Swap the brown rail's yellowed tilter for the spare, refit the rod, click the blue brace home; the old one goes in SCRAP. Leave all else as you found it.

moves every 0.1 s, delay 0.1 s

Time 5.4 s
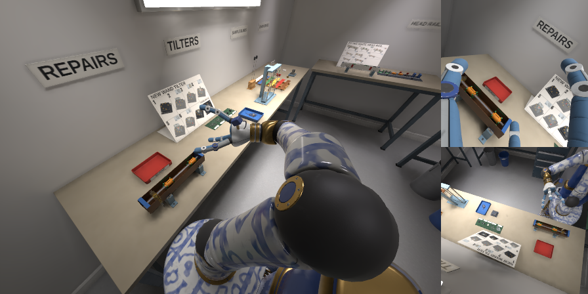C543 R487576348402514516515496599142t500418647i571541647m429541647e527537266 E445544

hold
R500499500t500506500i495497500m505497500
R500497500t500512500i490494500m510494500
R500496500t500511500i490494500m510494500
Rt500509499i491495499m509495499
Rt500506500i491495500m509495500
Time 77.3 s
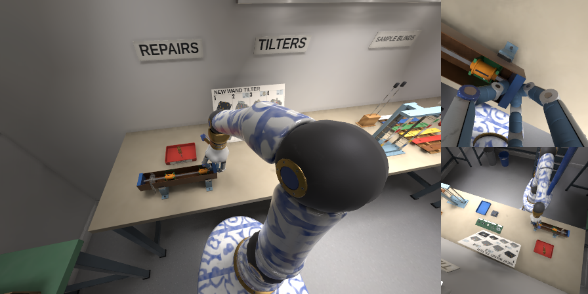C545 R494628346492600504598507520005t500484645i505505645m495505646e529531276 E489546

R498510500
R498510500
R498510500
hold
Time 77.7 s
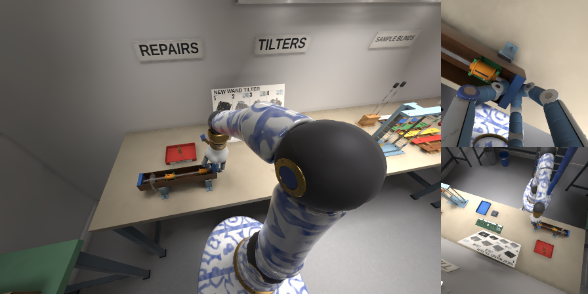C545 R494629346492600504598507520005t500484645i505506645m495506645e528531276 E489546

hold
R498507500
R498504500
R498501500
R498498500t500531479
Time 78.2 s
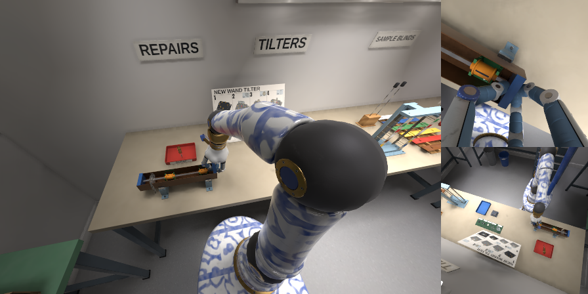C545 R494628346492600504598507520005t500484645i505506645m496506645e528531276 E489546

hold
hold
R500500500500500500500
hold
hold
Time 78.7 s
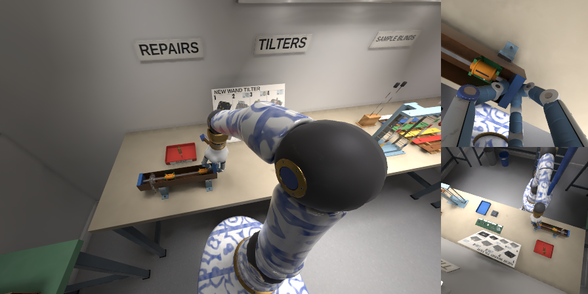C545 R494628346493600504598506520005t500484645i505506645m496505645e529531276 E489546

hold
Rt500527483i469480469m532479467
Rt500512494i485490489m516490489
Rt500499500i501500500m499500500
R500498500t500499500i502500500m498500500
R500497500500500501500t500501500
R500495500t500501499i501500499
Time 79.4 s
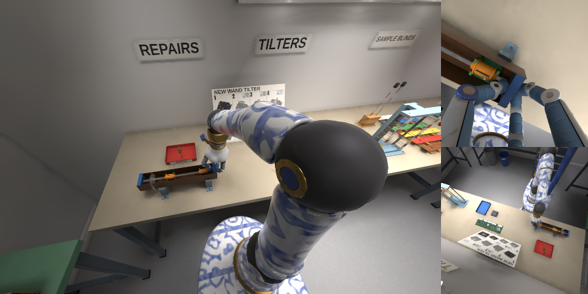C545 R494628345493600504598507520009t500481645i507507646m494507646e529531276 E489546

R500493500t500500499i501500499m499500499
R500491500t500493499i509504500m491504499
R500490500t500484500i519508500m480509499
R500484499501500500500t500479501i525511500m474512499
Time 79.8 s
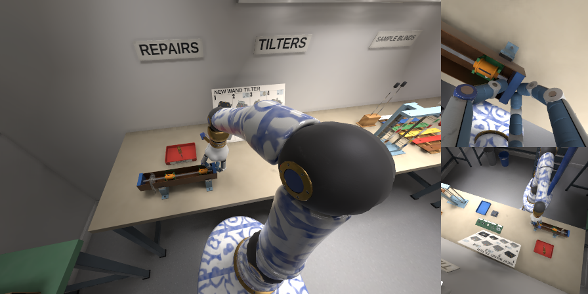C545 R494625346492600504598507520015t500479645i510508645m491508646e530530275 E489546

R499477499502500500500t500480501i521510501m479510501
R500467495507500502500t500483501i516509501m484509501
R501460490514500503500t500484501i514508501m486508501
R503456484520500504500t500483500i515509500m485508500
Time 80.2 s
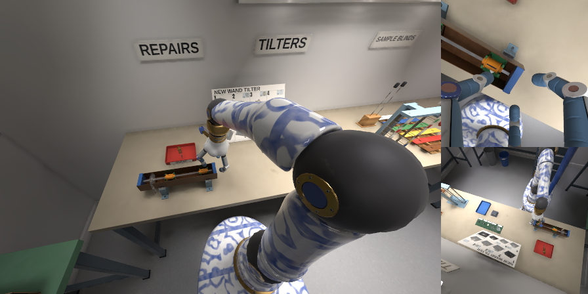C545 R494616345491599508598507520068t500454646i535520646m465520646e534530269 E489546

R504458483524500504500t500486500i513508500m487507500
R503466485521500504500t500493500
R502476489515500503500t500499500
R501487495508500501500t500502500m498501500
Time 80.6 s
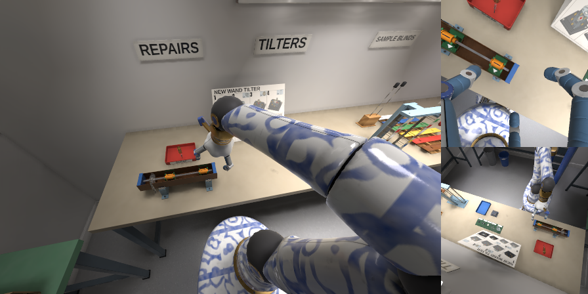C545 R495599339484591538597507523104t500437647i550529647m450529647e550535249 E489546

Rt500503500
hold
R500500501500500500500
hold
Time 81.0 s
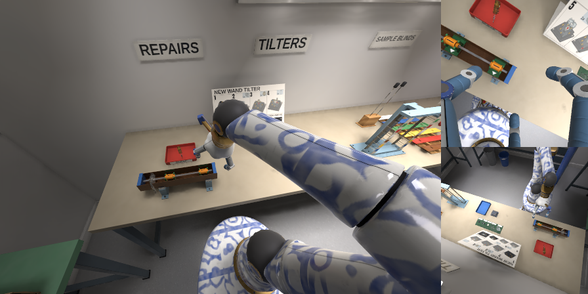C545 R495595338484588544597506523104t500439647i551530646m448530647e553536244 E489546

hold
hold
hold
hold
